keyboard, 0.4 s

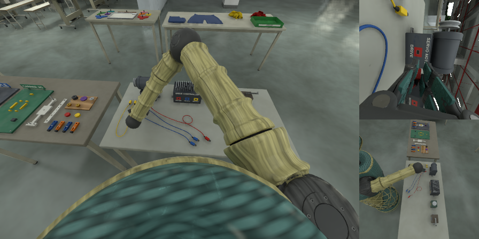R -235 663 637, 14 30 94, 24 -94 26, 13. Base. Head -14 54. Camera 1600, 0 81 59, 100 0 0

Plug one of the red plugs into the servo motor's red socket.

> a18 f9 w16 i7 e11 l9 x13
